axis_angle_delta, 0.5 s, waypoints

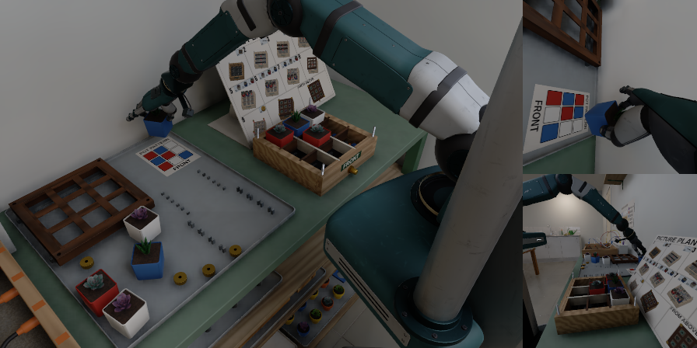R 758 268 121, 39 -32 -86, 52 85 -8, 69, tips 17 42 122, 27 143 97, 4 109 125. Base. Camera -211 479 730, 68 -35 -65, -46 -89 -1

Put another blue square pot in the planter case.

position: -7.1 -8.2 4.5; rotation: 0.32 -0.03 -0.95 6.5; gripper: 5.4; thumb: 0.0 0.5 -0.2; index: 0.0 0.0 0.0; middle: 0.0 -0.6 0.1
base: 0.0 0.0 0.0
